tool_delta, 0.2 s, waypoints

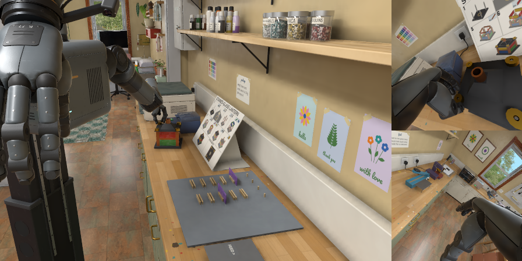R -163 130 332, -1 100 0, 19 1 -98, 96, tips 17 -13 122, 29 106 123, 6 107 125, -18 107 121. L -210 536 1738, 1 100 1, -72 1 -70, 28, tips 15 -27 123, 26 -71 125, 6 -71 124, -13 -42 62. Base. Camera 660, 0 32 95, 100 0 0

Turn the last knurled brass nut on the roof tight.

R500499500t500500500 L500500499500500500499t501501501i500502499m500502501r500501504
